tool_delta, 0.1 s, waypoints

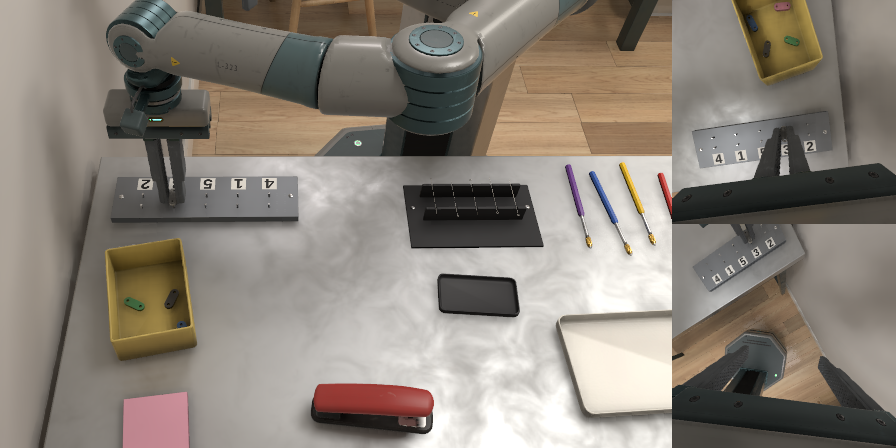R -151 659 948, 0 100 0, -81 0 59, 128. L -194 809 656, 1 99 -11, -100 0 -5, 12. Camera 846, 4 80 60, 100 -5 0

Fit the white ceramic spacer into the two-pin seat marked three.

R500500500500500500500 L499500506500500500496
